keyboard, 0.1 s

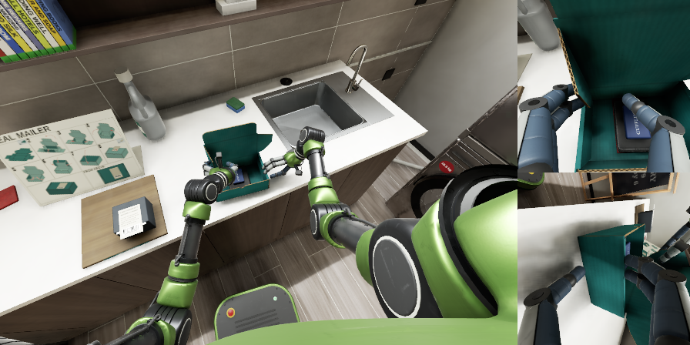R 48 781 514, -84 49 -25, -47 -87 -14, 55, tips 0 -35 146, 12 37 147, -12 37 147. L -154 693 493, -25 56 79, 97 15 20, 54, tips 0 36 145, 12 -38 147, -12 -33 146. Base. Camera 1743, 0 83 55, 100 0 0

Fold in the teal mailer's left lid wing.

R> x15 index 0 -1 -1 L> d6 w10 x3
